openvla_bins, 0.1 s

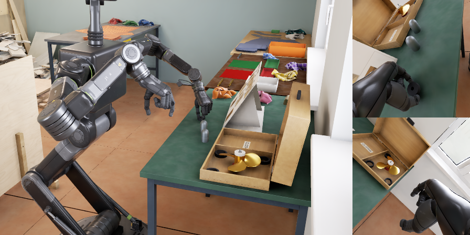R -56 -18 1361, -2 93 36, 99 5 -10, 41, tips 15 8 124, 15 85 126, 6 43 74, -10 40 66, -21 39 60. L 128 0 2065, -2 93 36, -45 -33 83, 17, tips 15 -24 124, 15 -68 125, 6 -44 68, -10 -40 60, -21 -40 55. Base. Camera 1556, 2 -93 -36

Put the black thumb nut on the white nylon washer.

128 128 128 128 128 128 110 128 128 128 128 128 128 128 128 128 128 128 128 128 128 128 128 126 128 128 128 128 5 128 128 128 128 128 128 128 128 127 128 127 127 128 127 127 128 128 128
